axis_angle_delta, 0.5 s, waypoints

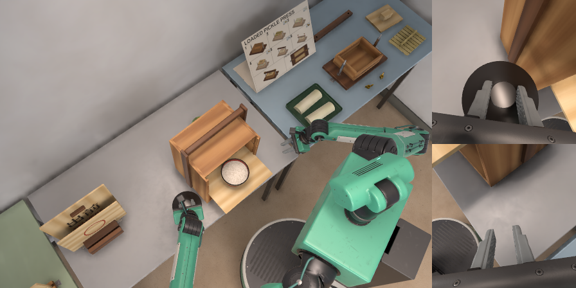R 354 -317 115, 45 32 -83, 67 -74 7, 26. L 567 150 197, 45 -47 -76, -72 -69 0, 36. Base. Camera 256 446 1765, 21 -34 -92, -85 -53 1

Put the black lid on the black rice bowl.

right position: 0.0 0.0 0.1
left position: -10.9 -2.3 5.5; rotation: 0.00 0.03 -1.00 7.8; gripper: 0.0
base: 0.0 -0.1 0.0
